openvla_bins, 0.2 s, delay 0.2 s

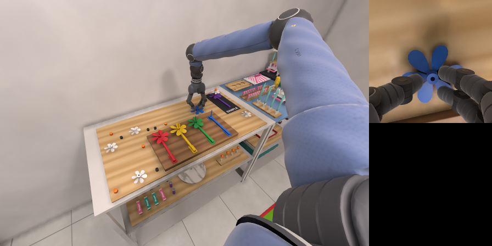R 84 -119 1054, 5 74 67, 96 -21 16, 19, tips 0 -22 177, 15 20 178, -15 21 179. Base. Head -28 41. Camera 659, 0 -75 -66

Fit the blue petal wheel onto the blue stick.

128 130 129 128 128 128 32 128 128 128 128 128 128 128 128 128 128 128 128 128 128
